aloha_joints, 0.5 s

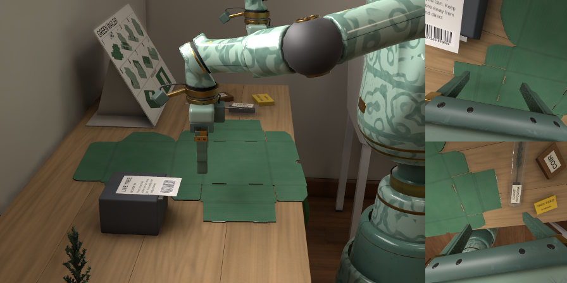R joints 94 66 -100 125 112 -94 88, 379 -274 958, 0 4 -100, 1 -100 -4, 110. L joints 86 32 -98 87 110 -88 82, 511 157 892, -1 -5 -100, 0 -100 5, 110. Torso joints 348. Base. Camera 483 1293 1391, 1 -92 -38, -100 -1 0
[1.505, 0.560, -1.718, 1.518, 1.914, -1.535, 1.427, 1.00, 1.638, 1.151, -1.742, 2.188, 1.951, -1.643, 1.528, 1.00, 0.348, 0.000, 0.000, 0.000]

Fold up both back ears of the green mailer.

[1.410, 0.468, -1.697, 1.301, 1.850, -1.464, 1.279, 0.74, 1.561, 0.962, -1.737, 1.987, 1.884, -1.573, 1.499, 0.93, 0.348, 0.000, 0.000, 0.000]
